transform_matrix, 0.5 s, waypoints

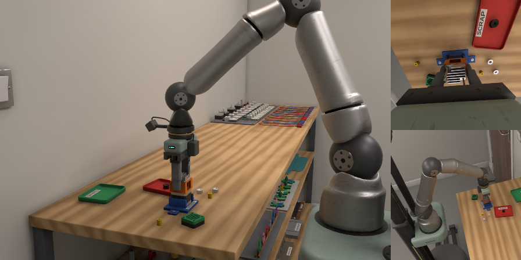R 458 55 67, 0 0 -100, 0 -100 0, 47. Camera 59 998 414, 35 -92 -20, -93 -36 0
matrix: 1.000 -0.004 0.000 0.458 -0.004 -1.000 -0.001 0.055 0.000 0.001 -1.000 0.067; gripper: 0.047

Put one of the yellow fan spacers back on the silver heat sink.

matrix: 1.000 -0.005 0.001 0.458 -0.005 -1.000 -0.002 0.055 0.001 0.002 -1.000 0.068; gripper: 0.062
